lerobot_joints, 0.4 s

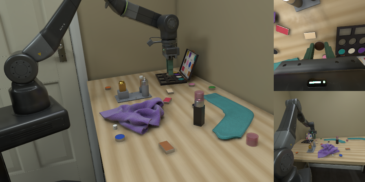R joints 13 53 60 0 67 18, 655 -208 92, -1 0 -100, 52 86 -1, 31. Torso joints 429. Base. Camera -64 -1005 391, 52 79 -34, 82 -57 -8
{"j1.pos": 13.2, "j2.pos": 53.4, "j3.pos": 60.0, "j4.pos": -0.3, "j5.pos": 66.7, "j6.pos": 17.9, "grip.pos": 28, "t1.pos": 429.1, "forward.pos": 0.0, "left.pos": 0.0, "turn_left.pos": 0.0}

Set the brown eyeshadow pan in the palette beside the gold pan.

{"j1.pos": 5.3, "j2.pos": 59.2, "j3.pos": 50.0, "j4.pos": -0.1, "j5.pos": 70.8, "j6.pos": 25.8, "grip.pos": 24, "t1.pos": 429.1, "forward.pos": 0.1, "left.pos": 0.2, "turn_left.pos": 0.0}
